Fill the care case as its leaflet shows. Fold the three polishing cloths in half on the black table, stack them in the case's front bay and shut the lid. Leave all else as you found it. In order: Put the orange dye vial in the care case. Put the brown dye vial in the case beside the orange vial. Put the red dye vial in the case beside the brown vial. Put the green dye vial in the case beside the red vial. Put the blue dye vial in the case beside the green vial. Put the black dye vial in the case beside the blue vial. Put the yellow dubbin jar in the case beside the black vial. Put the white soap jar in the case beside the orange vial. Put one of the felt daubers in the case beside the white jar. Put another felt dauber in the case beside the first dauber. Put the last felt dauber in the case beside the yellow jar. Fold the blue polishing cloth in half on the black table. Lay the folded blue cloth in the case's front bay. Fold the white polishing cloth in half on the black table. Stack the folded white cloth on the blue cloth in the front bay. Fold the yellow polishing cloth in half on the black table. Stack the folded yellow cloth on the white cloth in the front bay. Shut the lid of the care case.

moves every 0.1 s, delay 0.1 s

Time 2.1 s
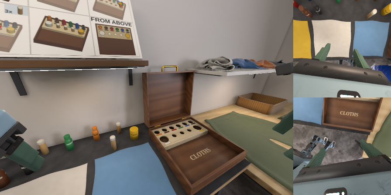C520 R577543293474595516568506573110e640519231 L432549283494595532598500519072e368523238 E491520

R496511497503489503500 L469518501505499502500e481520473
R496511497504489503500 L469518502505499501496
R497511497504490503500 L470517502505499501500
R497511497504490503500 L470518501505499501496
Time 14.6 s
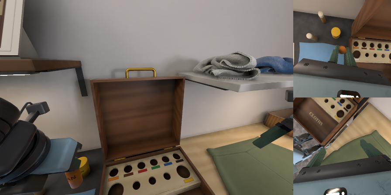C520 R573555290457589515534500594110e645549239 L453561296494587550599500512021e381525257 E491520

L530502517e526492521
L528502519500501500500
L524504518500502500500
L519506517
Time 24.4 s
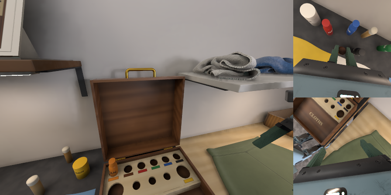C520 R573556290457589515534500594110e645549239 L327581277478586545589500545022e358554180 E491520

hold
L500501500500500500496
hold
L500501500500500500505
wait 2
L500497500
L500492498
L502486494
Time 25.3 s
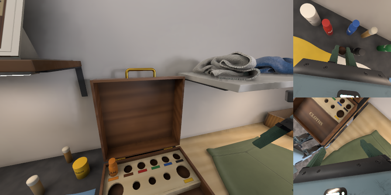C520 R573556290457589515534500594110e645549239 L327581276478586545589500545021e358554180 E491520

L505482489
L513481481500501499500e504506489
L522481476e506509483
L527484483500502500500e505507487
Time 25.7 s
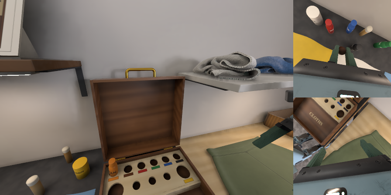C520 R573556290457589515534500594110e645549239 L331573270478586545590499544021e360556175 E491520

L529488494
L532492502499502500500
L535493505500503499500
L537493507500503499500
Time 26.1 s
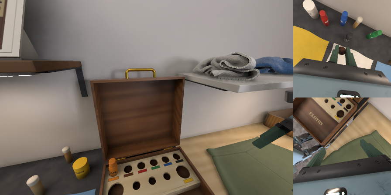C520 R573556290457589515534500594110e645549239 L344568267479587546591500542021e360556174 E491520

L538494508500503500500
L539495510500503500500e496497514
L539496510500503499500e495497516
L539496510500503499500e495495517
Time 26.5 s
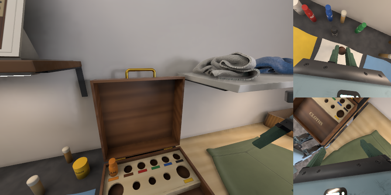C520 R573556290457589515534500594110e645549239 L361566271481586547593500538021e358554180 E491520

L538496509500503500500
L537497508500503500500
L536497508
L536497509500503500500
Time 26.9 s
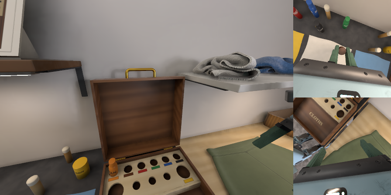C520 R573556290457589515534500594110e645549239 L378564275483586547594500534021e356550188 E491520

L537498510
L537498510500503499500
L537498510500503499500
L536498510500503500500
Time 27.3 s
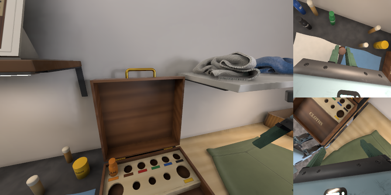C520 R573556290457589515534500594110e645549239 L394563279485586548595499530021e355545201 E491520

L536498510500503500500
L537499509
L537499509500502500500e506484536
L536499509500503500500e510481535
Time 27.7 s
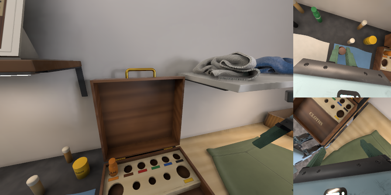C520 R573556290457589515534500594110e645549239 L408562283487586549596500528021e357541214 E491520

L536499509500503500500
L537501508500503499500
L537501508500503499500
L537500507500503500500
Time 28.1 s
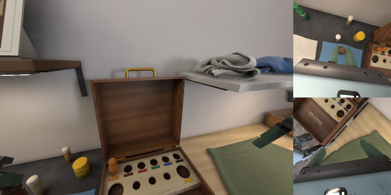C520 R573556290457589515534500594110e645549239 L426562287489586549597499523021e364532234 E491520

L537500507500502500500
L537501507500502500500e523486534
L536501508500503500500e526487532
L536500508500503500500e527488530
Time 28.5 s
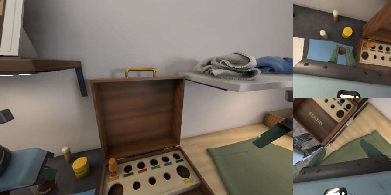C520 R573556290457589515534500594110e645549239 L443562290490586550598500519021e375526250 E491520

L536501508500502500500e529489529
L536501509500502500500e531491528
L537501510501503500500e531493526
L538503510501503499500e531495524
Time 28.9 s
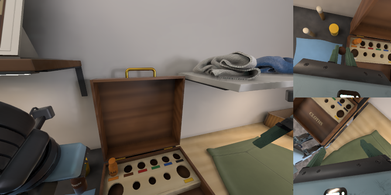C520 R573555290457589515534500594110e645549239 L459563294492586550599500516021e389522263 E491520

L539503511500503499500e534496523
L538504513500503500500e534497521
L534505516e532499518
L525505522500502500500
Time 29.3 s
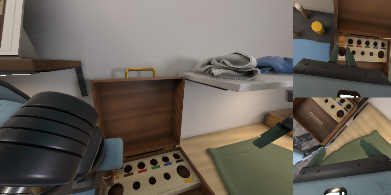C520 R573555290457589515534500594110e645549238 L474564299494586550599500512021e400521270 E491520

L516506526500503500500
L509507526501503499500
L504509522
L500509514
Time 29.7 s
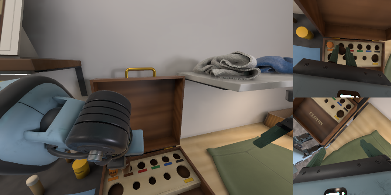C520 R573555290457589515534500594110e645549238 L482567310496586551600499509021e408524275 E491520

L499508506
L499504502
hold
hold
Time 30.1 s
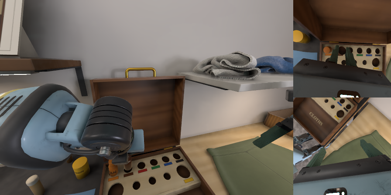C520 R573555290457589515534500594110e645549239 L482570313496586551600499508021e408526276 E491520

hold
L500502500
L499504500
L499506500
L499505500
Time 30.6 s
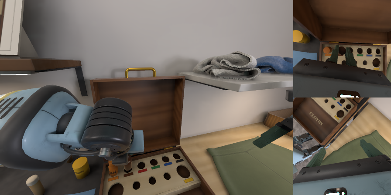C520 R573555290457589515534500594110e645549239 L482571313496586551600499508021e408526276 E491520

L500503500
L500501500
hold
hold
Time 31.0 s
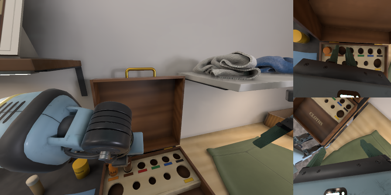C520 R573555290457589515534500594110e645549239 L482572313496586551600499508021e407527276 E491520

hold
L500500499
L500502499
L500504500
L500507500
L501509500
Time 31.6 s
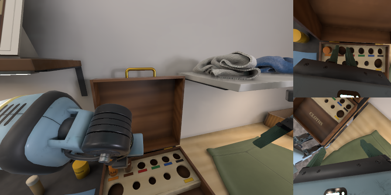C520 R573555290457589515534500594110e645549239 L482574313496586551600499508021e407528276 E491520

L501509500
L500509500
L499508500
L500506500
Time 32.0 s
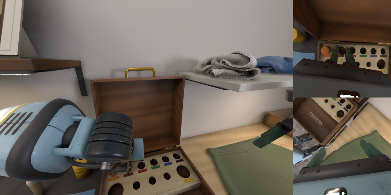C520 R573555290457589515534500594110e645549239 L482578313496586551600499508021e407530277 E491520

hold
hold
L500502500499500500515
hold
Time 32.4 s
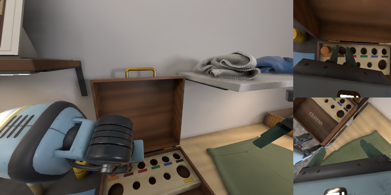C520 R573555290457589515534500594110e645549239 L482578313496586551600500509029e408530277 E491520

hold
hold
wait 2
L500495498
L501490495
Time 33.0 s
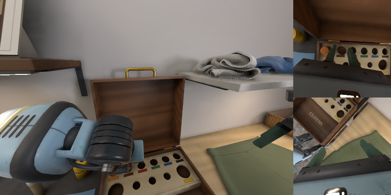C520 R573555290457589515534500594110e645549238 L482578313496586550600500509036e407530277 E491520

L501483492501501500500
L499479488
L492483485500498500500
L483491484499496500500e487489490
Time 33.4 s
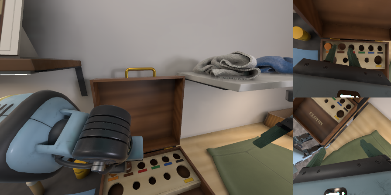C520 R573555290457589515534500594110e645549239 L480570308496586551600499509036e406526275 E491520

L470494485500495500500e475494485
L459495485500495500500e466500480
L453497485500495500500e459504475
L450498486500495500500e458506470
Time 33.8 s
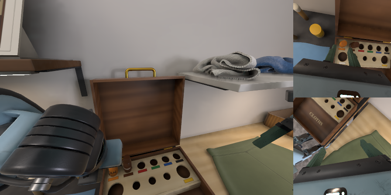C520 R573556290457589515534500594110e645549239 L464569301492586551599499516036e392525266 E491520

L453499487499495500500e461508469
L457500487499495500503e465507468
L459500488500495501500
L459500489500495501500
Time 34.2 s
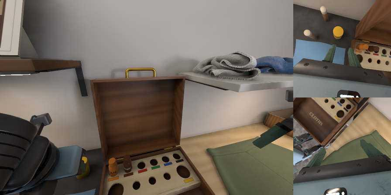C520 R573555290457589515534500594110e645549239 L444568295489586550597499523039e376529252 E491520

L459500489499495500500
L459500489499495500500
L459500490500495500500
L459500490500495500500
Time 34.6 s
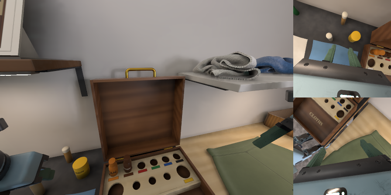C520 R573556290457589515534500594110e645549239 L426568291485586548595499531039e364534236 E491520

L459500490500495501500e482511458
L459500490500495501500e486511459
L459500490500495500500e490513460
L458501489500495500503
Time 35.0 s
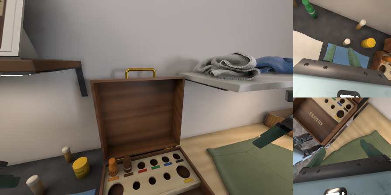C520 R573556290457589515534500594110e645549239 L408569286482586547593499538039e357540217 E491520

L458500488500495500500
L459499488500495500500
L459500488500495501500
L459500488500495501500
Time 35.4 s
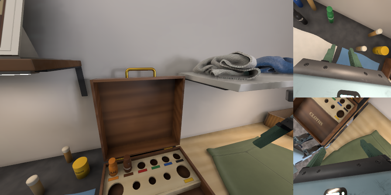C520 R573555290457589515534500594110e645549239 L392568281479586546590499543042e355545204 E491520

L458500488500494500500
L458501489500494500500
L459501491500495500500
L459500493500495501500
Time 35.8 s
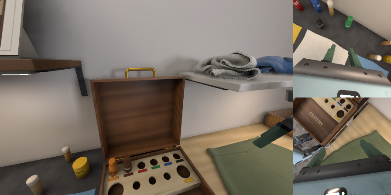C520 R573555290457589515534500594110e645549239 L371569276475586544586499551042e357551187 E491520

Re500500501 L458500495500495501500e503508487
L458501497500495500503
L457501499500495500500
L456502500500495501500
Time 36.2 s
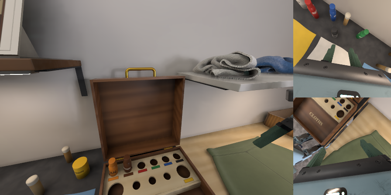C520 R573555290457589515534500594110e645549239 L353569274472587541582499557045e358553182 E491520

L455502502500495501500
L454503502500495500500
L454504503500495500500
L455505504500495501500
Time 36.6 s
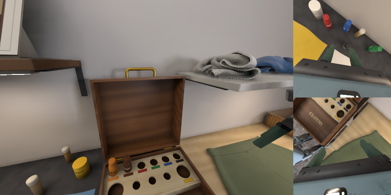C520 R573555290457589515534500594110e645549239 L332570275469587539577499563045e357552183 E491520

L458505504500495501500
L461506504501495501500
L465508506501495501500
L470511508500496501500
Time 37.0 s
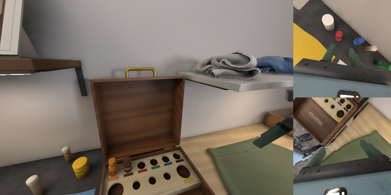C520 R573555290457589515534500594110e645549239 L315573277466586537572499569045e356551188 E491520

L477515513
L484518515
L490515513
L494510508
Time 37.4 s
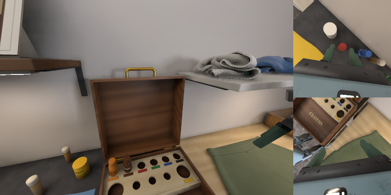C520 R573555290457589515534500594110e645549239 L307580283465586536571500570045e356550194 E491520

hold
L500501501
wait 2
L500500500500500500496
hold
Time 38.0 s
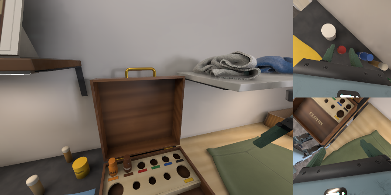C520 R573555290457589515534500594110e645549239 L306581284465586536571500570045e356550195 E491520

hold
L500500500500500500496
hold
L500500500500500500496
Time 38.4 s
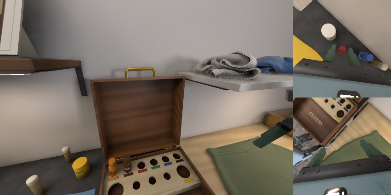C520 R573555290457589515534500594110e645549239 L306581284465586536571500570037e356550195 E491520

hold
hold
L501500500500500500496
hold
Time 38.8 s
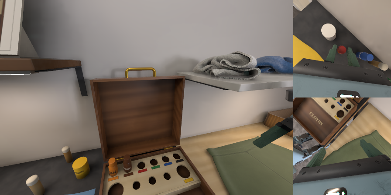C520 R573555290457589515534500594110e645549239 L306581284465586536571500570029e356550195 E491520

L500500500500500500496
hold
L500500501500500500496
hold
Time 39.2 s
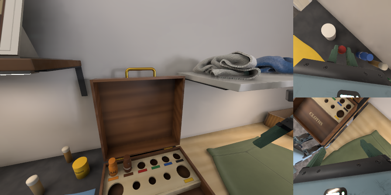C520 R573555290457589515534500594110e645549239 L307581284465586536571500570022e356550195 E491520

L500500500500500500496
hold
L500500500500500500496
hold
L500500500500500500505
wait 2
L501496499
L502492497500500499500
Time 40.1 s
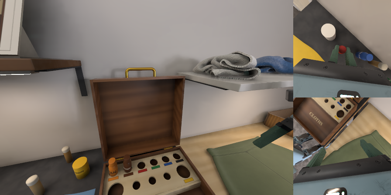C520 R573555290457589515534500594110e645549239 L307581284465586536571500570021e356550195 E491520

L505488493
L508488488
L514490478500501500500
L520492470500502500500
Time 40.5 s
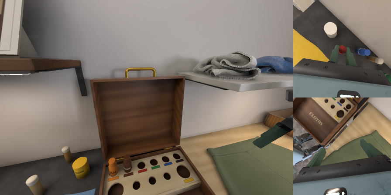C520 R573555290457589515534500594110e645549239 L311576278465586537572499570021e356550189 E491520

L525494470500503500500
L528494477499503499500
L531493485499503499500
L533490492500503499500e503505488
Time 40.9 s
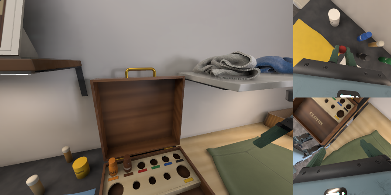C520 R573555290457589515534500594110e645549239 L323573268467586538575500567021e359552177 E491520

L535489495500504499500e502505493
L537488497500504500500e501503496
L538490498500504500500
L538492499500504499500
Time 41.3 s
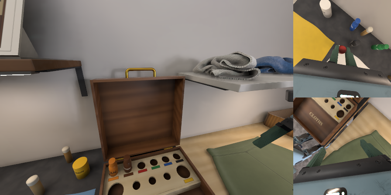C520 R573555290457589515534500594110e645549239 L338568266469586540578500562021e360553175 E491520

L538493501499504499500
L537495502499504500500
L536496504500504500500
L537496505500504499500e496500509
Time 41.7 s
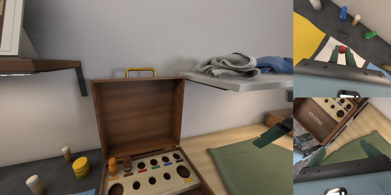C520 R573556290457589515534500594110e645549239 L355566267471586541582500558021e360552176 E491520

L537496507500504499500e495499515
L536497509500504500500e495497517
L536497510500504500500
L537497510500504499500
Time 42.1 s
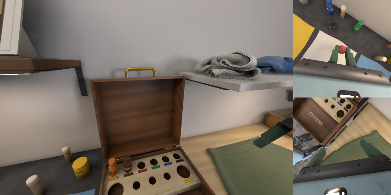C520 R573555290457589515534500594110e645549239 L371564270474586543585500553021e357550184 E491520

L537497511500504499500
L536498512500504500500
L537498512500504500500
L537498512500504500500
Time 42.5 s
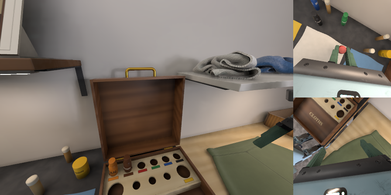C520 R573555290457589515534500594110e645549239 L387563275476586544588500548021e356547197 E491520

L537498513500504500500
L534499512500504500500e503488535
L521499507
L507499502
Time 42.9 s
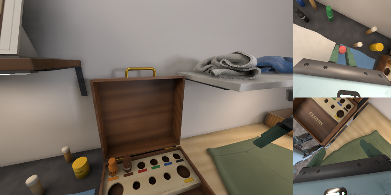C520 R573555290457589515534500594110e645549238 L400562279478586546590500543021e356543210 E491520

hold
hold
hold
hold
L515500505500502500500
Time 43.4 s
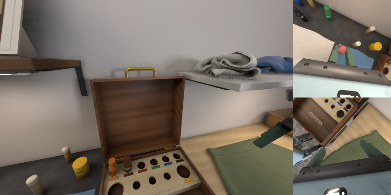C520 R573555290457589515534500594110e645549239 L401562280478586546590500543021e356543210 E491520

L531499510500503500500
L538499512499504500500
L538500510500504500500
L537500509500504500500
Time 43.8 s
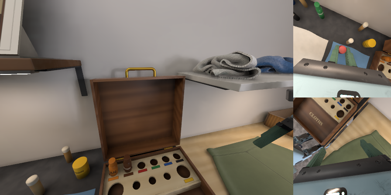C520 R573555290457589515534500594110e645549239 L413562283481587546592500539021e360538227 E491520

L537500508500504500500
L537500508500504499500e518488535
L537500508500504499500e519488533
L537500508500504500500e524488535
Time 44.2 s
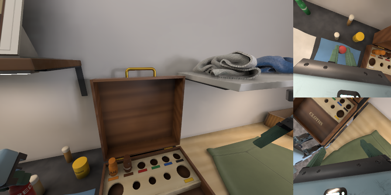C520 R573555290457589515534500594110e645549239 L430562287484587547594500534021e368533243 E491520

L537501508500504500500e525483530
L537501508501504500500e526479525
L537500507501504500500e527483525
L537500507500504500500e530489527
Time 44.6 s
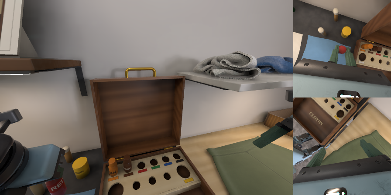C520 R573555290457589515534500594110e645549239 L446562291486586549596500528021e380526256 E491520

L536501508500504500500e530493526
L536501509500504499500e531494523
L536501510500504499500e531495521
L537501510501504500500e533494520
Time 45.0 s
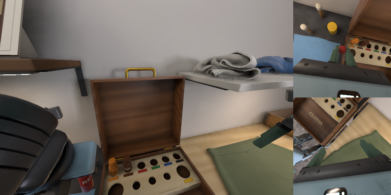C520 R573555290457589515534500594110e645549239 L463563294489586549597500522021e394523267 E491520

L538502510501504500500
L540502511500504500500
L541503512500504500500
L538504513500504500500
